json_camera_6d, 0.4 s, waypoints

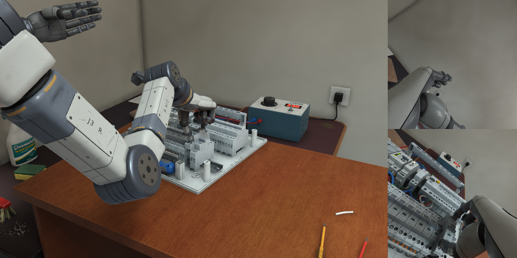R 6 8 898, 10 85 51, 61 -46 65, 23, tips 15 23 124, 16 76 125, 6 45 63, -10 43 56, -22 42 51. L -241 -275 800, 98 -17 -5, 3 44 -90, 96, tips 15 12 123, 21 -106 124, 4 -106 125, -13 -107 122, -28 -104 102. Camera 473, 0 -91 -41
{"right": {"position": [0.006, 0.008, 0.898], "rotation": [-0.789, -0.247, 0.562, 0.606, -0.458, 0.650], "gripper": 0.023, "thumb": [0.015, 0.023, 0.124], "index": [0.016, 0.076, 0.125], "middle": [0.006, 0.045, 0.063], "ring": [-0.010, 0.043, 0.056], "little": [-0.022, 0.042, 0.051]}, "left": {"position": [-0.241, -0.275, 0.800], "rotation": [-0.176, -0.880, -0.441, 0.034, 0.442, -0.896], "gripper": 0.096, "thumb": [0.015, 0.012, 0.123], "index": [0.021, -0.106, 0.124], "middle": [0.004, -0.106, 0.125], "ring": [-0.013, -0.107, 0.122], "little": [-0.028, -0.104, 0.102]}}

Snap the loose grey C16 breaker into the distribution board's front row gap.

{"right": {"position": [0.005, 0.029, 0.905], "rotation": [-0.789, -0.247, 0.562, 0.614, -0.347, 0.709], "gripper": 0.008, "thumb": [0.020, 0.063, 0.107], "index": [0.023, 0.028, 0.103], "middle": [0.006, 0.045, 0.063], "ring": [-0.010, 0.043, 0.056], "little": [-0.022, 0.042, 0.051]}, "left": {"position": [-0.241, -0.275, 0.800], "rotation": [-0.176, -0.880, -0.441, 0.034, 0.442, -0.896], "gripper": 0.096, "thumb": [0.015, 0.012, 0.123], "index": [0.021, -0.106, 0.124], "middle": [0.004, -0.106, 0.125], "ring": [-0.013, -0.107, 0.122], "little": [-0.028, -0.104, 0.102]}}
